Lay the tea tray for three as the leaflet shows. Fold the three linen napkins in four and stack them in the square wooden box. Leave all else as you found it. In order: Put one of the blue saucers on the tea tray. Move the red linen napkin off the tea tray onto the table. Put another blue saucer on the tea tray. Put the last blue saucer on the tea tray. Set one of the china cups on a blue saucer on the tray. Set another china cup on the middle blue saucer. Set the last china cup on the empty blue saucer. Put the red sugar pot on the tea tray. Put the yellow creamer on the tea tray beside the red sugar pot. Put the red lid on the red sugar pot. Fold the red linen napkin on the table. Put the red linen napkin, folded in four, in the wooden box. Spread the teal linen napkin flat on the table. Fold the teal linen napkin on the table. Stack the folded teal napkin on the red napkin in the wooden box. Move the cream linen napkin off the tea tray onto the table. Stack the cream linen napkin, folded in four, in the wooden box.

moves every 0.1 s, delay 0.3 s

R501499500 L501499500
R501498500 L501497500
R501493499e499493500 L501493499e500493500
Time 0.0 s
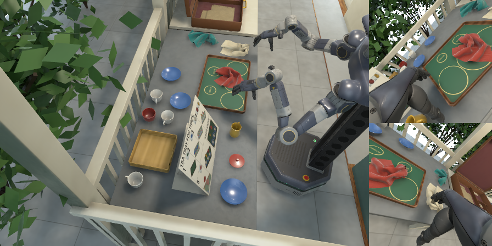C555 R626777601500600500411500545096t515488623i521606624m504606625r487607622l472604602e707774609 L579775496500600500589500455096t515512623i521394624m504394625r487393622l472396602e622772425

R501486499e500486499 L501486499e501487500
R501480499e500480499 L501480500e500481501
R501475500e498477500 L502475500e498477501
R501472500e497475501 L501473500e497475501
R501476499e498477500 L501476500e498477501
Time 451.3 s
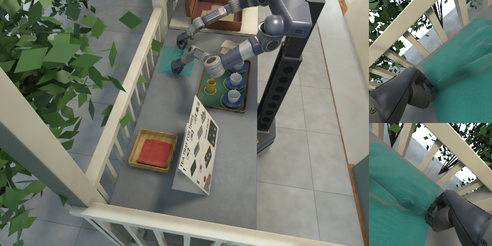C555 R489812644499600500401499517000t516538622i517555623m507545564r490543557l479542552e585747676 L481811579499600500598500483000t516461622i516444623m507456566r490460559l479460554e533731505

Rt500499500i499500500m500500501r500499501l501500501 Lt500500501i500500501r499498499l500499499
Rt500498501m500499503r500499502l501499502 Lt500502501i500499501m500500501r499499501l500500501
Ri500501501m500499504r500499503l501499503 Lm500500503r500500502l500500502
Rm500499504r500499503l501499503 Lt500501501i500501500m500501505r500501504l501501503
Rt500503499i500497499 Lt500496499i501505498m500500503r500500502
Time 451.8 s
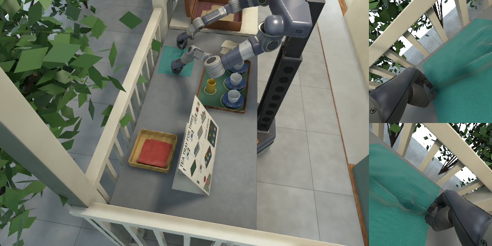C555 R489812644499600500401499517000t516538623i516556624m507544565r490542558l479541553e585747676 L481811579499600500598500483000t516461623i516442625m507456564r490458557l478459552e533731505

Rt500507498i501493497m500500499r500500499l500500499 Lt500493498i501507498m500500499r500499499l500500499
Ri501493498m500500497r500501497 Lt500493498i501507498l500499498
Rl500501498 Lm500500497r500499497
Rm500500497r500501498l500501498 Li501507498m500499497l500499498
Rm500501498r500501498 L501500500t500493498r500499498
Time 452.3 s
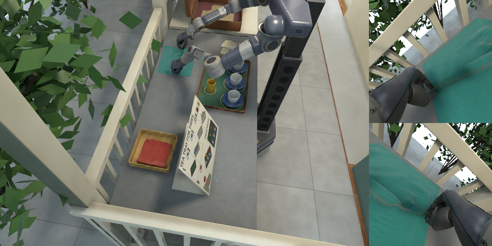C555 R489812644499600500401499517000t515539623i516555624m507544567r490542559l478540554e585747676 L481811579499600500598501483000t516460623i516444625m507456566r490458559l478459553e533731505

Ri501494498l500501498
R501498500m500501499 L501498500i501508497
R501494500 L501495499
R501489499 L500490499500500501500
R501484498500500501500t501506498i501494498 L499484499e497491497
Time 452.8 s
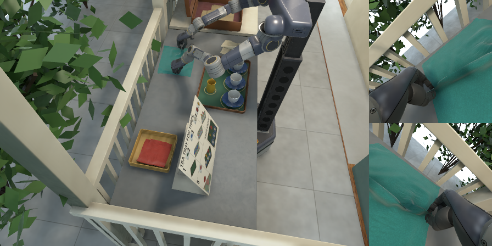C555 R489811644499600500401499517000t515539623i516554624m507545563r490543556l478542551e585746676 L481811579500600500598500483000t515460624i516444625m507455563r490457556l478458551e533731505

R501481498500500502500e498493505 L500481499501500501500e496488496
R501479498 L500480498500500502500
R501479498500500501500t501507498 L500480498500500502500
R501479498500500501500 L499479499
R501479498501500501500 L499480498500500501500
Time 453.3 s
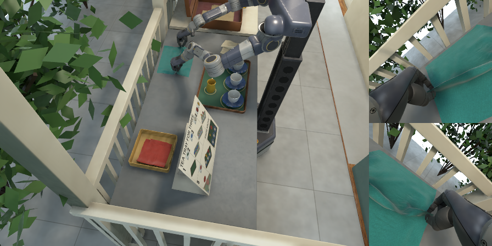C555 R489803643497600500402497517000t515539623i517553624m507545563r490543556l478542551e585744679 L480803579497600500598503483000t515460624i516445624m507455563r490457556l478458551e532727502

R500479498501500502500 L498479498500500502500
R498480497500500502500e495491503 L496480498501500502500e498489497
R495481498500500502500 L493481498501500502500e497488499
R493481497501500503500 L491481498500500503500
R491481497501500503500 L490481498500500503500
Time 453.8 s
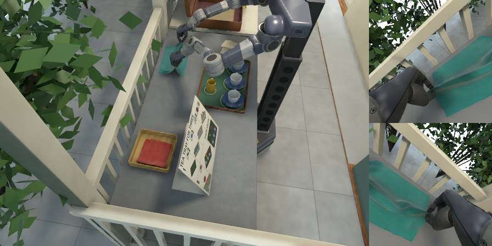C555 R488791642494600501402494517000t515539623i517554624m507545563r490543556l478542551e584740681 L478791578494600501598506483000t515460624i516445624m507455563r490457556l478458551e532721499

R490481497500500503500 L490481497501500503500
R491481497500500503500 L489481497501500503500
R491480497501500503500 L489481497500500503500
R491481497501500503500 L489481497500500503500e498489500
R491482498500500504500 L490482497501500504500e498490500
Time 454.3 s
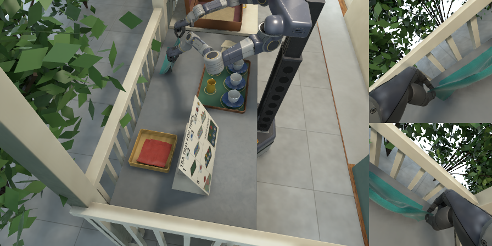C555 R482780641488599502402488517000t515539623i517554624m507545563r490543556l478542551e580737681 L472780577488599502598512483000t515460624i516445624m507455563r490457556l478458551e531717498

R491483498500500503500 L491483498501500503500
R494487497500500502500 L493486498500500502500
R496491498501500502500e494493499 L495491498500500502500
R499495500 L498495499
hold
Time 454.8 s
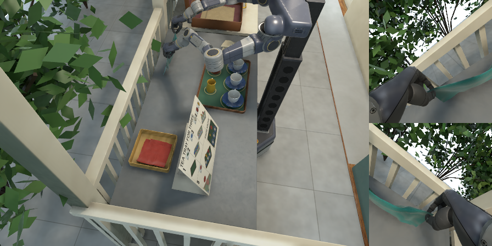C555 R477773640484599503403484517000t515539623i516554624m507545563r490543556l478542551e576733680 L466772576484599503597516483000t515460624i516445624m507455563r490457556l478458551e530712497

R501499500
hold
hold
hold
hold
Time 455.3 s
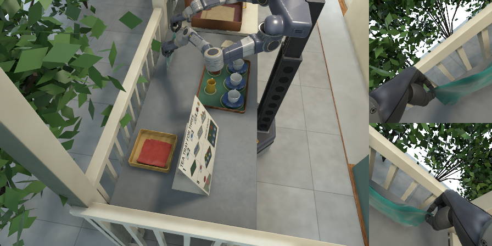C555 R477771640483598503403482517000t515539623i516554624m507545563r490543556l478542551e576732680 L465771576483598503597518483000t515460624i516445624m507455563r490457556l478458551e530712497

hold
hold
hold
hold
hold
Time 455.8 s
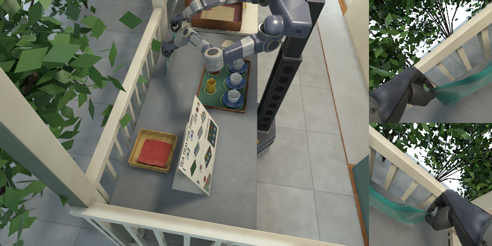C555 R477771640483598503403482517000t515539623i516554625m507545563r490543556l478542551e576732680 L465771576483598503597518483000t515460624i516445624m507455563r490457556l478458551e530712497

hold
R499501499 L499501500
R496503499500500501500 L496504499500500501500
R493507499500500502500 L494507498500500502500
R493510498500500503500 L493510498501500502500
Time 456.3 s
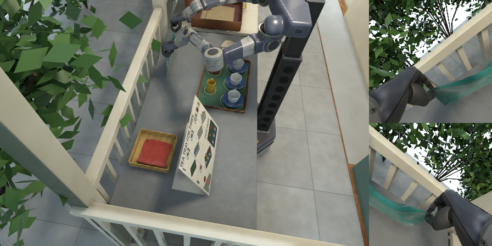C555 R476772640483598503403482517000t515539623i516554625m507545563r490543556l478542551e576732680 L465772576483598503597518483000t515460624i516445624m507455563r490457556l478458551e530712497

R498512497 L497512498501500503500
R504514498500500502500 L504514498
R510515498500500502500 L511515498500500502500e503510498
R514515498501500502500 L514515497e503508497
R516514498 L516514497500500501500
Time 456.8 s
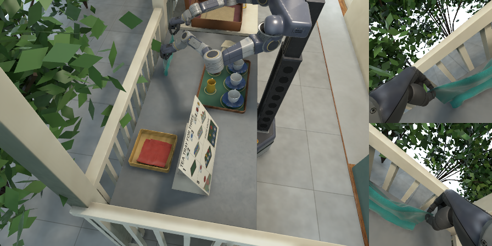C555 R474778639479598503404479517000t515539623i516554625m507545563r490543556l478542551e576736678 L463778575479598504596521483000t515460624i516445624m507455563r490457556l478458551e531717497

R516514497500500501500 L516514497
R516514497e512510501 L516514497500500501500
R517514498e512509501 L517514498
R517513497500500501500e513510500 L518514498
R517513497 L517513497
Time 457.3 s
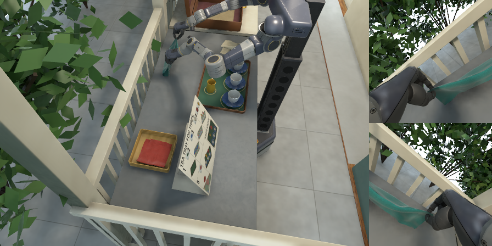C555 R483787638477597504404476517000t516539623i516554625m507545563r490543556l478542551e583743679 L471787573477597504596524483000t515460624i516445624m507455563r490457556l478458551e534722494

R517514498 L517513497501500501500
R517514497 L517514497
R517514497501500501500 L516514497500500501500e505510498
R516514497 L516514497e504508499
R516514498 L516514497e506510498
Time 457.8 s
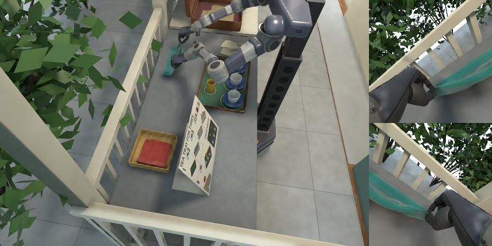C555 R492795636476597504405475517000t516539623i516554625m507545563r490543556l478542551e592749678 L480795572476597505595525483000t515460624i516445624m507455563r490457556l478458551e538729491

R517513497 L517514498e507511498
R517513497 L517514498500500501500e507511498
R517514498 L517513497e507511498
R517514497 L517514497e507510498
R517513497 L517513497e507509498
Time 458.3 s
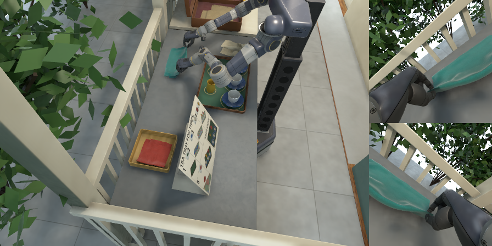C555 R499802635475597505405474517000t516539623i516554625m507545563r490543556l478542551e601755676 L488802571474597504595526483000t515460624i516445624m507455563r490457556l478458551e541734490

R516512498 L517512497
R515510497 L515510497
R512507498 L512507498
R508504499 L508504499
R504502499 L504502500
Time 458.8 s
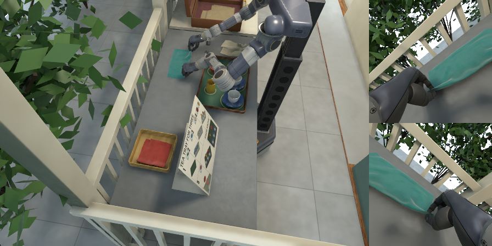C555 R508809633475597505405474517000t516539623i516554625m507545563r490543556l478542551e609759674 L497809569474596504595526483000t515460624i516445624m507455563r490457556l478458551e545740488

R502500500 L502500500
hold
R501499500500500501500
hold
hold
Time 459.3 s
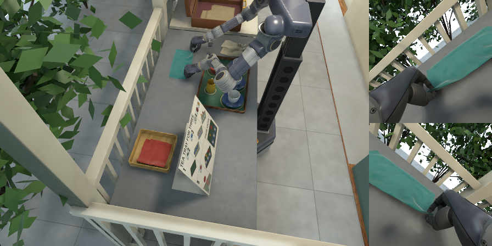C555 R510810633475597505405475517000t516539623i516554625m507545563r490543556l478542551e611760674 L499810569474597504595526483000t515460624i516445624m507455563r490457556l478458551e546741488

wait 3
Li501507498
Rt500504499i501496498m499500502r500499502l500499501 Lt501496499i501505499m500500502r500501502l500501501
Rt500498500i500502500m499500504r500496504l501498505 Lt500503500i500499500m500503505r500504504l501502505
Rt499494501i499506501m500497508r500498508l501498506 Lt500507501i499495501m499501509r500502508
Rt500493501i499507501m500499508r500499507 Lt500507501i499494501r500501507l501501506
Rt500495501i499505501 Lm500500505
Rm500500502r500500502l500500502 Lt500502500m500500502r500500502l500501502
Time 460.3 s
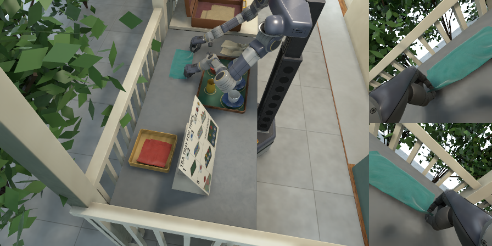C555 R510810633474597505405474517000t515539623i517555624m506545566r490540559l478540554e612760674 L499810569474597504595526483000t515461624i516445625m507457567r490460559l478460554e546741488

Rm500500502r500500502 Lm500500502r500500501l500500502
Rt500497500i500503500r500500501l500500502 Lt500503500i500497500r500500501l500500501
hold
hold
Rl500499501
Rt500497500i499503500 Lt500504500i500497500
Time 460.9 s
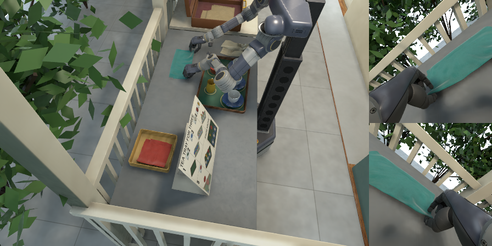C555 R510810633474597505405474517008t515531624i516563626m506544574r490540566l478540559e612760674 L499810569474597504595526483007t515469624i516437626m506456574r490460566l479461559e546741488

R502499500 Lt500505500
R503499500t500496500i499503500 L502499499t499506500i499497500
R505498500500500499500i500502500 L505498498500500499500t499506500i499498500
R507496499t500497500i500503500 L507496498t500506500i500497500
R508493500500500499500 L508493498500500499500t500503500i500498500
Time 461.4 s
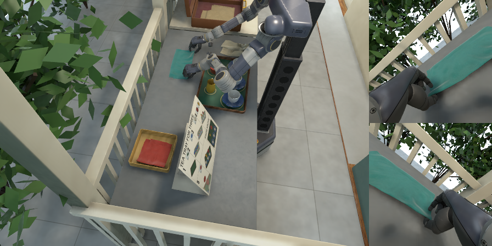C555 R510810633474597505405474517013t515527624i515566626m506544574r490540566l478539560e612760674 L499810569474597504595526483012t515472624i516434626m506456574r490460566l479461559e546741488

R509489500500500498500t500497500i500504500e500493508 L509489497500500498500i500496500
R510483501499500497500e496490511 L509483496499500497500e496487494
R510478502499500495500t500497500i500503500 L508478496499500496500t500501500i499497500e494484494
R507479502499500495500 L506479496499500496500i500498500e495486494
R505484500 L504484497499500496500
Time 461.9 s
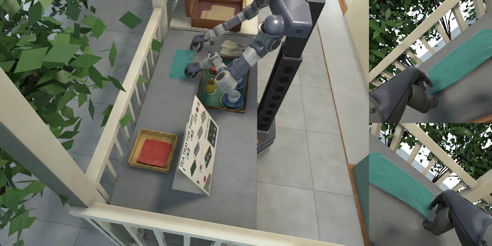C555 R515804633479598504404478517019t515523624i515571626m506544574r490540566l478539560e613757677 L503804567479598504596522483020t515478624i515429626m506456574r490460566l479461559e546738485

R503491500500500498500 L503491498
hold
R501499500500500500500
R501500500
hold
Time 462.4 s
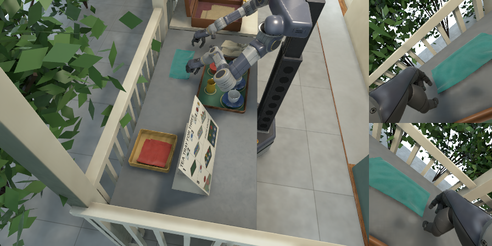C555 R517798633483599503403483517022t515522624i515572626m506544574r490540566l478539560e611754680 L505798566483599503597517483021t515478624i515428626m506456574r490460566l479461559e545733483

hold
R499499498500498500500 L500497499
R497498497500495500500t501498501i500502500 L500493499
R495497494501491499500 L500487498
R494497492501488498500t500497500i500504500 L501482497
R493498490500485498500t500497500 L500479497500501500500e498487494
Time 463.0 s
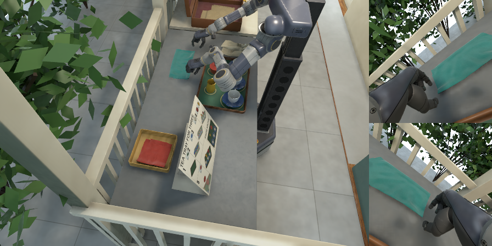C555 R516798633483598503403483515022t515521624i515572626m506544574r490540566l478539560e610753681 L505797566483598503597517483021t515478624i515428626m506456574r490460566l479461559e545733483

R492497489500484499500 L500478497e497485495
R491497489501484499500t500497500i500502500 L500478497e497486496
R491497489501484498500t500497500i500503500 L501478497500501500500e498487495
R491496490500484498500t500496500i500503500 L500478497e499487494
R492496489500484499500i500503500 L500478497500501500500e499487495
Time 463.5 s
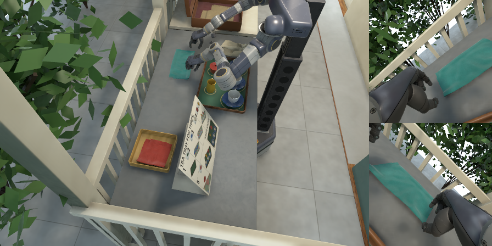C555 R511797627486599500402486486028t515517625i515577626m506544574r490540566l478539560e601743687 L505786564483599503597517482021t515478624i515428626m506456574r490460566l479461559e544726480

R492497489500484499500t500497500i500503500 L500478497e499486495
R492497489500484498500t500497500i500503500 L501478497500501500500e500487495
R492496490501485498500t500496500i500504500 L500478497e500487494
R491496489501485498500 L500477497t501501500e499486496
R491497489500484498500t500496500i500504500 L500477497500501500500e500486496
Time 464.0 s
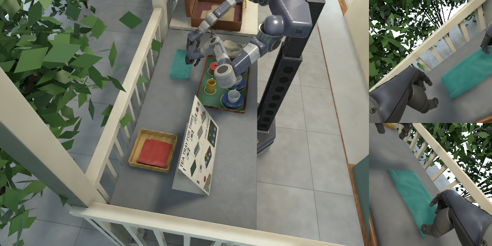C555 R506796622490599497411490457035t515512625i515581626m506544574r490540566l478539560e587727690 L504774563483599503596517480021t515478624i515428626m506456574r490460566l479461559e543719477

R491496489500484498500t500496500i500504500 L500478497t500501500e501486495
R491496489501485499500 L500478497e500486497
R492498489501484499500t500496500i500504500 L501477497500501501500e501486497
R493500489500484498500 L502474498e501486497
R493502488500484499500t500496500i500503500 L502472499e500485498
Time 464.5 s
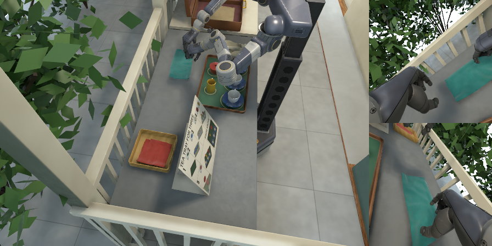C555 R501794616494600497425494434043t515507625i515587626m506544574r490540566l478539560e573713685 L504763561483599503596517479022t515479624i515428626m506456574r490460566l479461559e544711475

R493505488501484500500i500502500 L501471499501501500500e502484496
R493507489501484500500t500497500i500503500 L502469499501501501500e502483497
R494508489501484499500 L503468500500501501500e500483500
R494509489502484499500t500497500i500503500 L503468500500501501500e501483499
R493509489502484500500 L502468500500502501500
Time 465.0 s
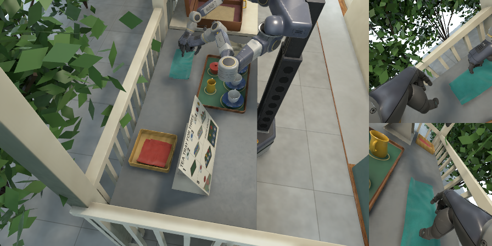C555 R496796610497600497448496415050t515502625i515591626m506544574r490540566l478539560e568723678 L504748560482598505596518477022t515479624i515428626m506456574r490460566l479461559e545702472

R493509489501484500500t500497500i500503500 L502468500
R495511491501487500500 L502470500500501501500
R497515494501491500500 L502474500
R499517497500495500500 L502479500e501488501
R500518499500498500500 L502485501
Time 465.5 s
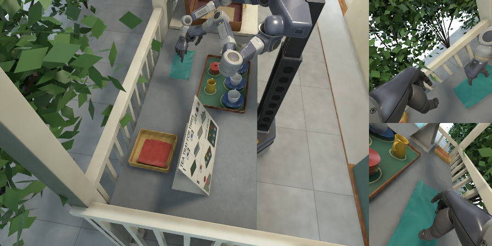C555 R492801604500600499476499403056t515498625i515596626m506544574r490540566l478539560e560729665 L505731560481598505595520475022t515479624i515428626m506456574r490460566l479461559e546694472

R501515500500499501500 L501491501
R501511500 L501495500
R501506501 L501497500
R501503500
hold
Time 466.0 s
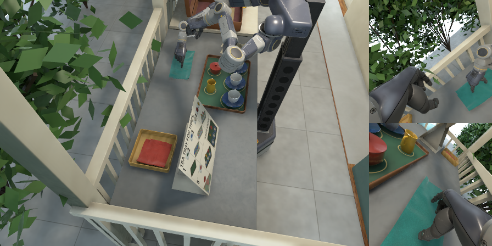C555 R491810603500600499483499401057t515498625i515596626m506544574r490540566l478539560e559734658 L505722560480598505595520475022t515479624i515428626m506456574r490460566l479461559e546690473

hold
Rt500505501i500495501m500500499r500500499l501500499
Rt500509501i500491501m500500497r500500497l501500497
Rt500510501i500491501
Rm500500497r500500497l501500497
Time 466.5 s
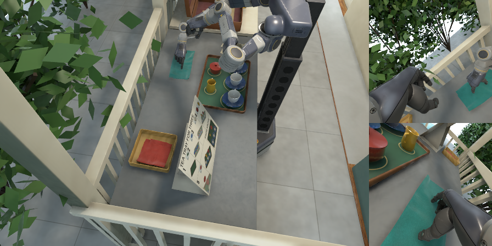C555 R491811603500600499483499401057t515498625i515595626m506544574r490540566l478539560e559734658 L505722560480598505595520475022t515479624i515428626m506456574r490460566l479461559e546690473

Rt500506500i500497500m500500497r500500497l501501497
Rt500501500i500501500m500500497r500500497
Rt500499499i500503499m500500497r500500497l500500498
R502501500t500498499m500500497r500501498l499501499
Rt500498499i500503499m500500499r499501500l500501500
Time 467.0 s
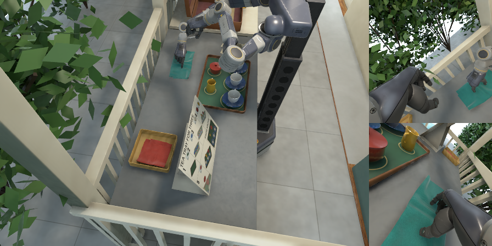C555 R491811603499600499483499402045t515505625i515587627m506544569r490540561l479540555e559734658 L505722560480598505595520475022t515479624i515428626m506456574r490460566l479461559e546690473

Rt501500500i500501500m500500502r499501502l500500501
Ri500499500m500500503l500499502
Ri500499500m500500503r500500503l500499502
Rm500500502l501500502
Rm500500502l501500502
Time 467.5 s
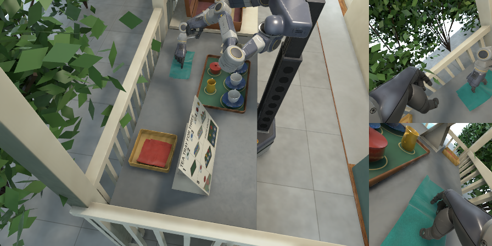C555 R491811603499600499483499401048t514504625i515590626m506544569r490541561l478540555e559734658 L505722560480598505595520475022t515479624i515428626m506456574r490460566l479461559e546690473

Rt501499500r500500501
R501501500i500501500m500500501
R501501499m500500502r500500502l500500501
Rt500498500i500502500m500500502l500500502
R501501499t501500500m500500502r500499502
R501500499t500503500i500499500
R501500499t500508500i500494500m500500499r500500499l500500499e497498498
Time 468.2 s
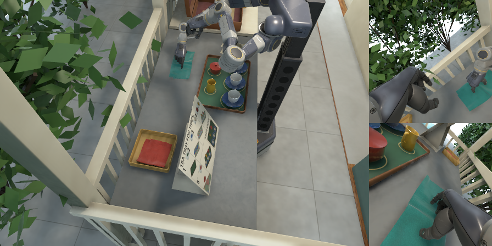C555 R491811603499600499483499401049t515503625i515590626m506544573r490541565l479539558e559734657 L505722560480598505595520475022t515479624i515428626m506456574r490460566l479461559e546690473

R501500499t501511500i501490500m500500497r500500497l501500497
R501501498t501511500i501491500
R501501498t501511500i501491500m500500497r500500497l501501497
Rt500510499i500493499m500500497r500500497
R501501499i500494499m500500497l500500498
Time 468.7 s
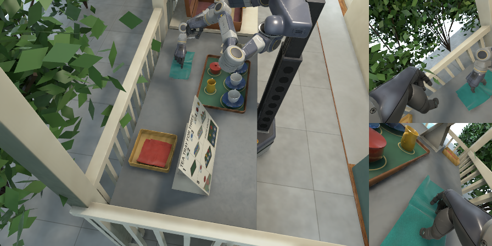C555 R491811602500600499483499401039t515509624i516583626m506544571r490540563l479539557e558733657 L505722560480598505595520475022t515479624i515428626m506456574r490460566l479461559e546690473

R501501498t500506499m500500497r500500498l500500498
Rm500500499l500500499
R501500498t500499501i499502501m500500503r500500502l500500502
Rt500495501i499505501m500500506r500500504l501498503
Rt500494501i499506500m500500506l501498503
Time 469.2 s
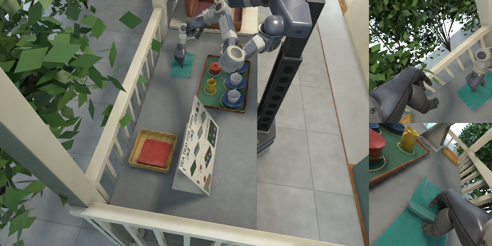C555 R490811601500600499483499401027t515518623i516575625m506544567r490540560l479540554e558733657 L505722560480598505595520475022t515479624i515428626m506456574r490460566l479461559e546690473

Rr500500502l500499503
Rt501495500r500500502
Rt501495500
Rt501495500r500500502l500501501
hold
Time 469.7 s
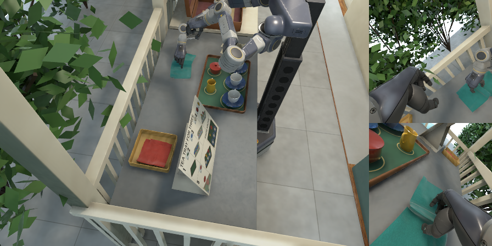C555 R490811600500600499483499401033t515515624i515581625m506544574r490540564l479538558e557733656 L505722560480598505595520475022t515479624i515428626m506456574r490460566l479461559e546690473

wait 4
Rt500502500i500498500
Rt500507500i501493500m500500499r500501498l501500499
Rt500512499i501489499m500500497r500500497l501500497
R501501500t500512499i501490499
Rt501511499i501492499m500500497r500500497l501500497
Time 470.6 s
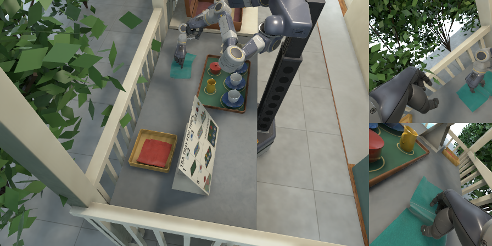C555 R490811600500600499483499401035t515512624i515579625m506544574r490540566l479539559e558733656 L505722560480598505595520475022t515479624i515428626m506456574r490460566l479461559e546690473

Ri500495500m500500497r500500497l501500498
Rt500506500i500496500m500500497r500500497l500500498
R501500499t500496501i499506501m500500502r499501504l499500503
Rt499496501i499503501m500500506r500500505l500500504
R501500499t500502500i500498500m500500505r500500504
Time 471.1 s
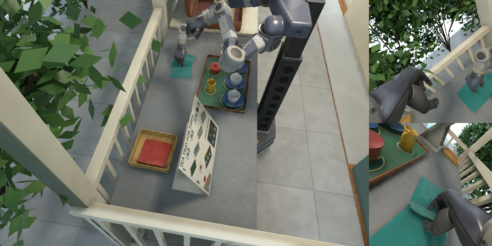C555 R490811600500600499483499402016t515525623i516567624m506544569r491540561l479539555e558733656 L505722560480598505595520475022t515479624i515428626m506456574r490460566l479461559e546690473

Rt500499500i499500500l500500502
Rt500501500i500499500
R501500499t500506499i500496499m500500499r500501499l500500499
Rt500510498i501491498m500500497r500500497l501500497
hold
Rt501506499i501494499m500500497r500500497l501500497
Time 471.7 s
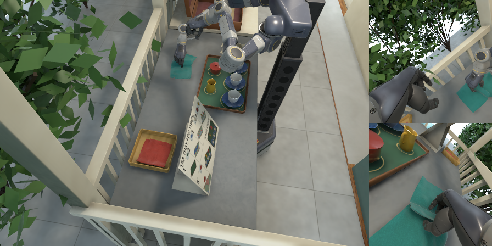C555 R490811600500600499483499402017t515524624i515568625m507544574r490540566l479539560e557733656 L505722560480598505595520475022t515479624i515428626m506456574r490460566l479461559e546690473

Rm500500497r500500497
Rt500503500i500497500m500500497l500500498
Rt500503500i500497500m500500497r500500497l500500498
Rt500504500i500497500m500500497l500500498
R501499499t500504499i500497499m500500497r500501497l500501498
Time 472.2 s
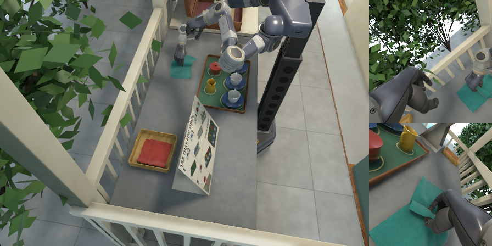C555 R490812600500600499483499401003t516533622i516560623m507544569r491540561l479539556e557734656 L505722560480598505595520475022t515479624i515428626m506456574r490460566l479461559e546690473

Rt500504499i500496499m500500497l500501498
Rt500503500m500501498
Rt500501500i500499500m500501498r499501499l500501499
Rt500500501l500501499
Rt500499501i500502501m500500501r499502500l500501500
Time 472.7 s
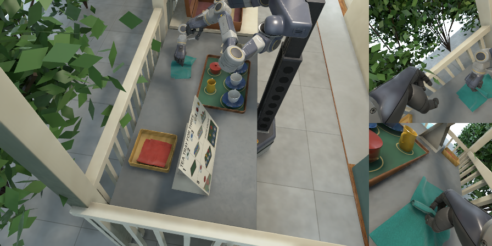C555 R490812599500600499483499402000t516538622i517555623m507544564r491541557l479540552e557734656 L505722560480598505595520475022t515479624i515428626m506456574r490460566l479461559e546690473

Rt500497501i500503501m500500502r500501501l500500501
Rm500500504r500500502l501499502
Ri499502501m500499504r500499503l501499503
Rt500502500i500497500r500499503
Rt500506498i500493498m499500500r500501500l500500501
Ri501493498m500501498r500501498l500501498
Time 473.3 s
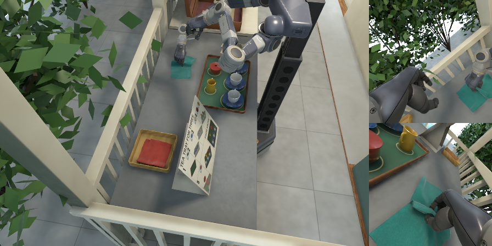C555 R490811599499600499483499402000t516536623i517558624m507544566r490542559l479541553e557733656 L505722560480598505595520475022t515479624i515428626m506456574r490460566l479461559e546690473

Rt500505499i501495499m500500497
R502500500m500500497r500501497
Rm500501497l500501498
Rt500506498i500495498r500501498
Ri501495498
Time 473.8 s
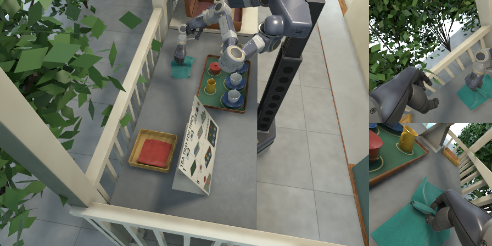C555 R490812599499600499483499402000t516539623i517554624m507544565r490542558l478541553e557734656 L505722560480598505595520475022t515479624i515428626m506456574r490460566l479461559e546690473

R501499500
R501497500
R501494500
R501492501
R502490501
R502487501
